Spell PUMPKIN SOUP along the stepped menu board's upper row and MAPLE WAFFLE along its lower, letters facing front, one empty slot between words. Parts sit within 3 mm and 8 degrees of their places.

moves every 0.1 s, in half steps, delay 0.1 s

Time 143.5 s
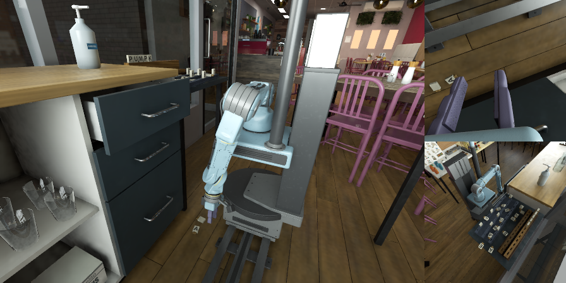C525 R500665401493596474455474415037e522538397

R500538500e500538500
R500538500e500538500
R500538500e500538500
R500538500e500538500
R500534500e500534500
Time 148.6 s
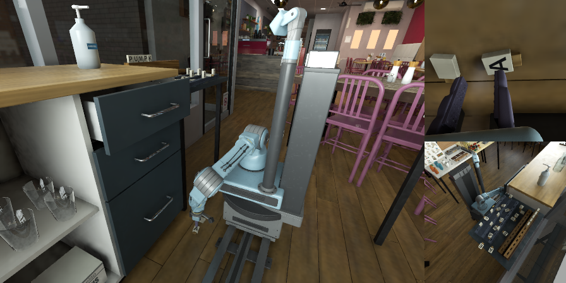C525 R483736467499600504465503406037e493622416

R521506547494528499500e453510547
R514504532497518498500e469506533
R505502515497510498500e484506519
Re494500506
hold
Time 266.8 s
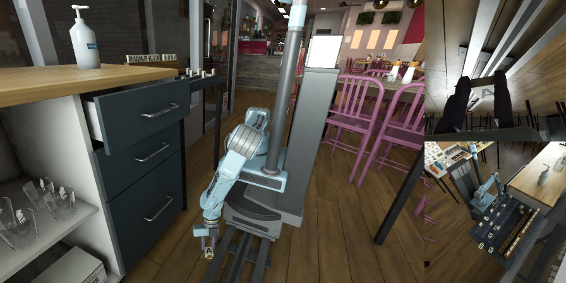C525 R502689392502593463599503515031e527566395

R500462500e500460500
R500468500e500468500
R500466500e500466500
R500462500e500462500
R500462500e500462500
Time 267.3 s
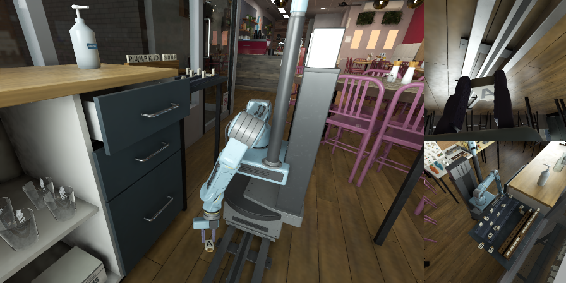C525 R502679392502593463599503515031e527555395

R500466500e500466500
R500468500e500468500
R500470500e500470500
R500470500e500468500
R500470500e500470500
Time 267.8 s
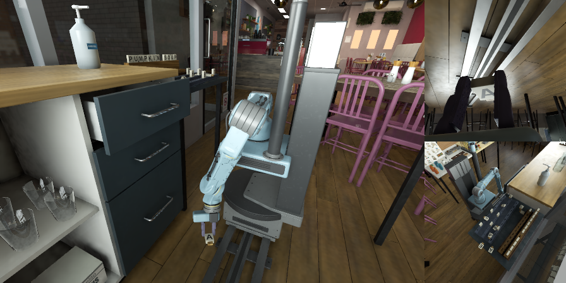C525 R502669392502593463599503515031e527546395

R500468500e500468500
R500468500e500468500
R500470500e500470500
R500470500e500470500
R500468500e500468500
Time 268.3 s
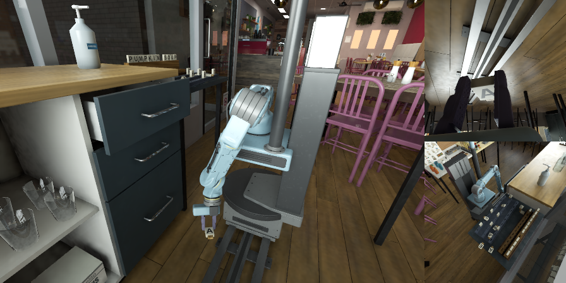C525 R502661392502593463599503515031e527538395

R500470500e499468497
R500464500e500464500
R500464500e500464500
R500464500e500464500
R500464500e500464500
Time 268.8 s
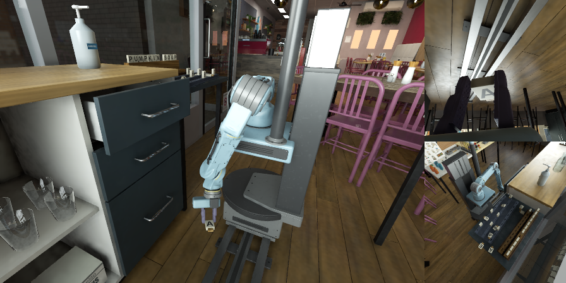C525 R502651392502593463599503515031e527528395

R500466500e500466500
R500466500e500466500
R500464500e500464500
R500466500e500466500
R500468500e500468500
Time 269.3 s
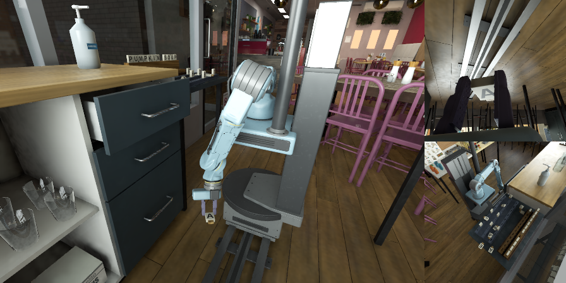C525 R502642392502593463599503515031e527518395

R500468500e500468500
R500468500e500468500
R500468500e500466500
R500468500e500468500
R500470500e500470500
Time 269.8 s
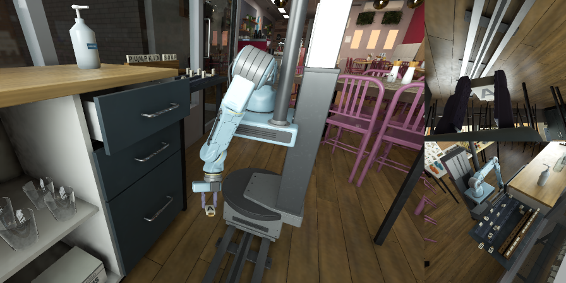C525 R502633392502593463599503515031e527509395

R500470500e500470500
R500470500e500470500
R500470500e500470500
R500470500e500470500
R500470500e500470500
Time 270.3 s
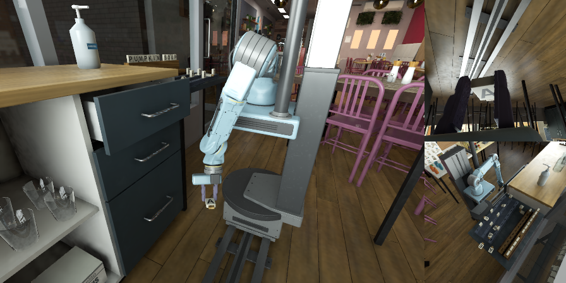C525 R502625392502593463599503515031e527501395

R500470500e500470500
R500474500e499472497
R500478500e499478497
R500486500
R500494500
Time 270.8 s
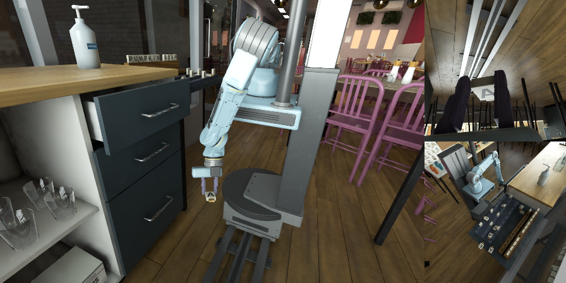C525 R502618392502593463599504515031e527495395

R500498500
hold
hold
hold
R502492501
R504484500501498498500
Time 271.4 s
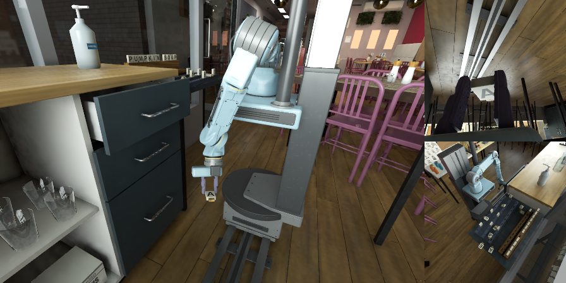C525 R502618392502593463599503515031e527494395

R512460500502492492500
R518436501503488488500e489432514
R523410504502484485500e491410523
R524394507503480483500e493396531
R521386512504478486500e501388538
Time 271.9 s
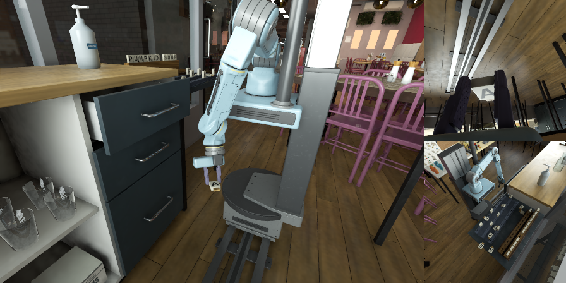C525 R507598393517593466596492527031e525474400

R520382514504476489500e509388543
R516382519503476490500e519392546
R513386524504474493500e525400548
R509386528504472498500e534404553
R501386533501470503500e540406557
